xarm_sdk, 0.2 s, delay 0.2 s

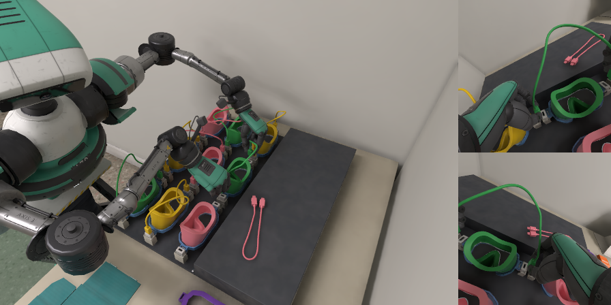R 462 182 35, 3 24 -97, 99 -11 0, 3, tips 14 34 124, 16 60 126, 6 45 63, -10 43 56, -22 42 51. L 476 376 32, -2 -24 -97, -100 6 0, 3, tips 15 -34 124, 16 -59 126, 6 -45 63, -10 -43 56, -22 -42 51. Base. Camera 756 -361 740, -32 66 -67, 90 44 0
right.set_servo_cartesian([461.6, 181.8, 35.1, -179.8, -14.3, 83.5])
right.set_gripper_position(31)
right.move_thumb(14.3, 33.8, 123.8)
right.move_index(15.6, 59.6, 125.6)
right.move_middle(6.1, 45.0, 63.1)
right.move_ring(-10.2, 42.7, 56.3)
right.move_little(-22.2, 41.8, 51.5)
left.set_servo_cartesian([475.9, 375.9, 31.8, 179.9, -14.1, -93.5])
left.set_gripper_position(30)
left.move_thumb(15.3, -33.7, 124.3)
left.move_index(15.8, -59.5, 125.9)
left.move_middle(6.4, -44.8, 62.8)
left.move_ring(-9.9, -43.0, 55.8)
left.move_little(-21.7, -41.8, 50.6)
base.move(0.0, 0.0, 0.0)

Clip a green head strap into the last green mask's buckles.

right.set_servo_cartesian([462.4, 183.3, 32.7, -180.5, -14.0, 83.9])
right.set_gripper_position(0)
right.move_thumb(16.4, 46.0, 119.9)
right.move_index(17.5, 47.2, 121.5)
right.move_middle(6.0, 45.0, 63.0)
right.move_ring(-10.3, 42.9, 56.0)
right.move_little(-21.8, 41.8, 51.5)
left.set_servo_cartesian([476.0, 374.6, 29.3, 179.8, -14.1, -93.5])
left.set_gripper_position(0)
left.move_thumb(16.6, -46.6, 120.4)
left.move_index(17.9, -45.6, 121.5)
left.move_middle(6.3, -44.9, 63.0)
left.move_ring(-10.0, -43.3, 55.7)
left.move_little(-21.2, -41.4, 51.0)
